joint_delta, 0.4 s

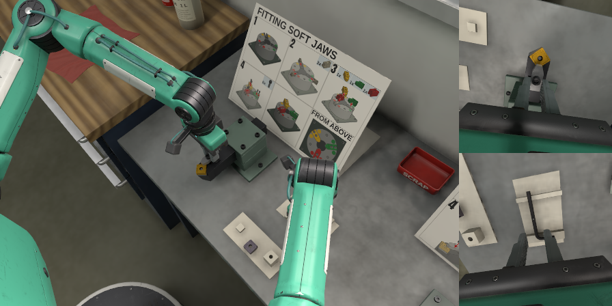R joints 96 16 -104 67 -79 81 -55, 714 -78 58, -1 0 -100, 97 24 -1, 28. L joints 117 35 -119 101 110 -74 72, 585 169 125, -1 0 -100, -25 97 0, 17. Torso joints 550. Base. Camera 485 -362 944, 14 52 -84, 88 -46 -13

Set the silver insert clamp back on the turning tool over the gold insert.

R499499498500498499502500 L495501495503495511500483 B500500500
